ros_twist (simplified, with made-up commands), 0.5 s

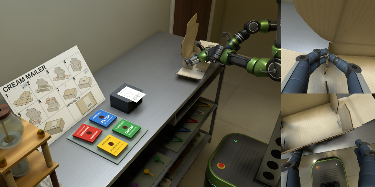R 351 -79 51, 53 -5 -85, -9 -100 0, 126, tips 0 -74 146, 12 74 147, -12 74 147. L 477 86 53, 81 7 -58, 11 -99 3, 0, tips 0 6 143, 12 -7 145, -12 -9 146. Base. Camera -122 1429 891, 46 -66 -59, -82 -57 0

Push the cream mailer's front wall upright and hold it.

right_twist: {linear: {x: 0.022, y: 0.013, z: 0.012}, angular: {x: 0.00, y: 0.00, z: 0.00}}
right_gripper: {position: 0.126}
right_thumb: {thumb_x: 0.000, thumb_y: -0.002, thumb_z: 0.000}
right_index: {index_x: 0.000, index_y: 0.000, index_z: 0.000}
right_middle: {middle_x: 0.000, middle_y: 0.000, middle_z: 0.000}
left_twist: {linear: {x: -0.001, y: 0.000, z: -0.003}, angular: {x: 0.05, y: -0.39, z: 0.01}}
left_gripper: {position: 0.000}
left_thumb: {thumb_x: 0.000, thumb_y: 0.000, thumb_z: 0.000}
left_index: {index_x: 0.000, index_y: 0.000, index_z: 0.000}
left_middle: {middle_x: 0.000, middle_y: 0.000, middle_z: 0.000}
cmd_vel: {linear: {x: 0.000, y: 0.000}, angular: {z: 0.000}}
